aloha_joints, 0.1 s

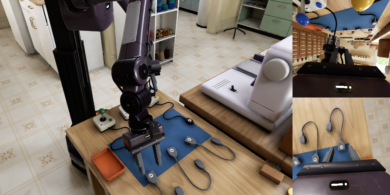R joints 107 23 124 84 38 0 31, 400 -681 61, 23 -30 -92, -79 -61 0, 47. L joints 42 -12 -82 77 -8 -28 42, 378 -401 142, 30 -88 -36, 95 32 3, 21. Torso joints 723. Camera 423 -1068 604, -8 80 -60, 99 10 1
[0.735, -0.213, -1.425, 1.352, -0.142, -0.488, 0.734, 0.19, 1.866, 0.405, 2.165, 1.474, 0.671, -0.003, 0.534, 0.42, 0.723]

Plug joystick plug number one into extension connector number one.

[0.741, -0.215, -1.429, 1.351, -0.139, -0.490, 0.734, 0.00, 1.865, 0.406, 2.166, 1.473, 0.670, -0.004, 0.535, 0.42, 0.723]
